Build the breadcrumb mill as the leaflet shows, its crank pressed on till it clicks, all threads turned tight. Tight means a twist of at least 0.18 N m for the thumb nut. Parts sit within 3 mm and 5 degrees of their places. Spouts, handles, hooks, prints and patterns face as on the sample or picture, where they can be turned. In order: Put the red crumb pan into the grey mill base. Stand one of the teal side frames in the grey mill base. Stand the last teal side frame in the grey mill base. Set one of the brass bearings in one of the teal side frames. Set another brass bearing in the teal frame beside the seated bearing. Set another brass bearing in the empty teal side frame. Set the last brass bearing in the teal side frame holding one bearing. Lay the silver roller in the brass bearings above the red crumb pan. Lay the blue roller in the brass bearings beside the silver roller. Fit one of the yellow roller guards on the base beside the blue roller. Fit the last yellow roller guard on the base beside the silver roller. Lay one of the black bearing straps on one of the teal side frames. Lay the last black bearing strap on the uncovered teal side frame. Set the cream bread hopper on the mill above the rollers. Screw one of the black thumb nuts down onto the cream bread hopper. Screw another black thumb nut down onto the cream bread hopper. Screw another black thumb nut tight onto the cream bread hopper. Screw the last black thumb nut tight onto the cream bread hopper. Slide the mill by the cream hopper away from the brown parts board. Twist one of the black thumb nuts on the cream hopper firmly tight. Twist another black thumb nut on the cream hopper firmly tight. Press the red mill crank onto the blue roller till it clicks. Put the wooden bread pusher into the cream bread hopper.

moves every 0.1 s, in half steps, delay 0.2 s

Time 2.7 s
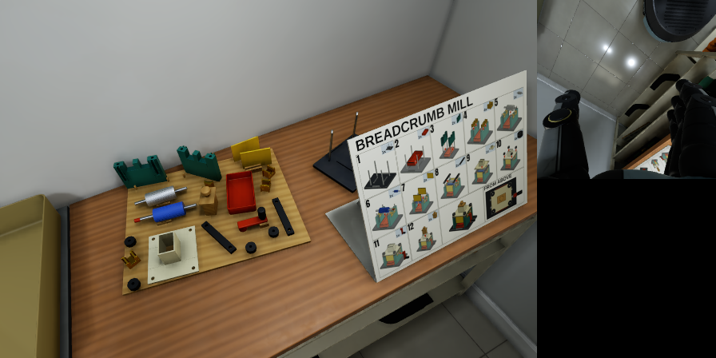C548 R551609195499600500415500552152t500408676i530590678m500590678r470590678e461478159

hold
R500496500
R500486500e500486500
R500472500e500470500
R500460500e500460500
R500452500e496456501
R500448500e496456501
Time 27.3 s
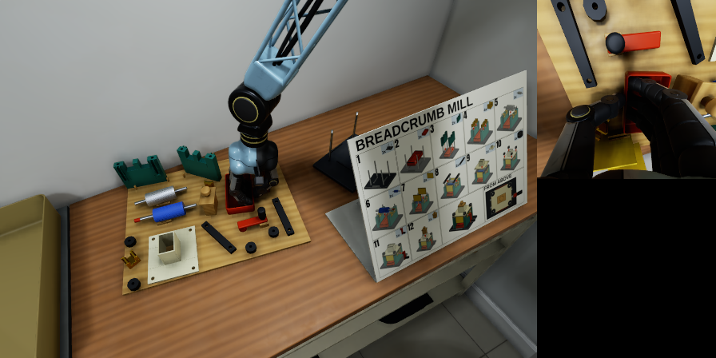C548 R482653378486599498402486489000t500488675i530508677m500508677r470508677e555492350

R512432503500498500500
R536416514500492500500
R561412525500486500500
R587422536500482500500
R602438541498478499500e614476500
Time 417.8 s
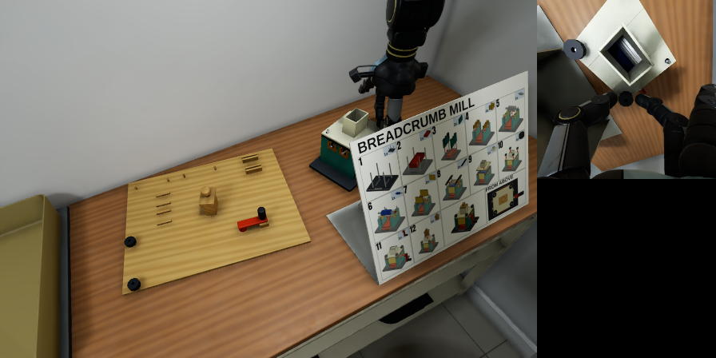C548 R569626409500600505501495600030t500472676i530621661m500525678r470625657e568466333

R504500500
R508500501
R512500507502502501500
R511500514
R491500511500500500500
R468500508e470506498
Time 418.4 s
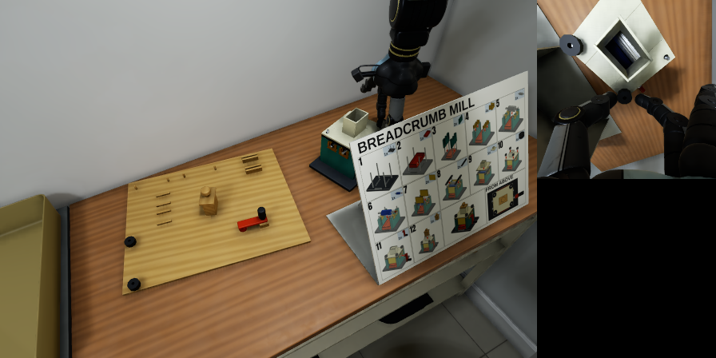C548 R571626411500600506502494600030t500472676i530621661m500525678r470625657e569467334

R462500512e468508499
R467500516t500504499e479510504
R483500504t500504499
R494500484t500504499
R507500468t500503500
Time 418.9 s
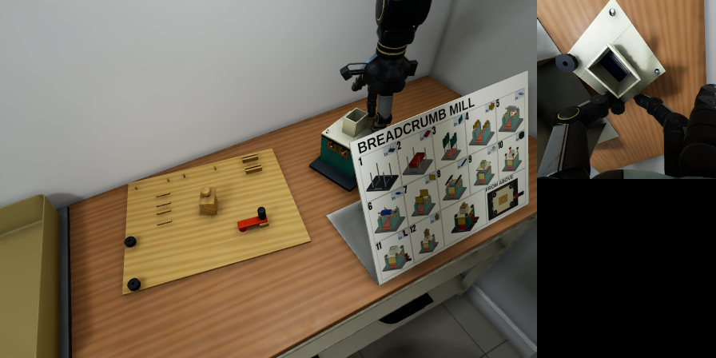C548 R564626413500600505502495600031t500471676i530621661m500525678r470625657e564468334

R522500466t500501500
R536500479t500499500
R541498492
R540500489
R530500482
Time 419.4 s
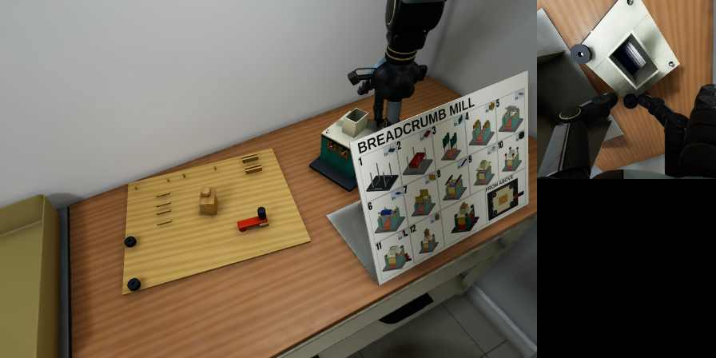C548 R570626407500600506502494600033t500472675i530621661m500529679r470625657e568465332

R517500497m500496499
R505500518m500496499
R490502533m500499500
R477500533
R464498521
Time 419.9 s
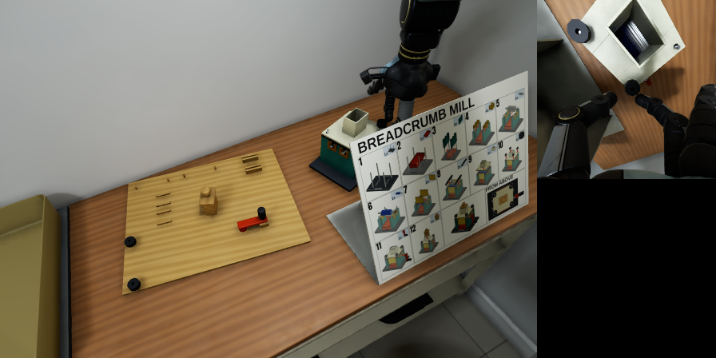C548 R574626408500600506502494600030t500472675i530621661m500525678r470625657e570465333

R459498508m500501500
R462500512t500502500
R469502517t500504500
R484500502
R495500482t500504500
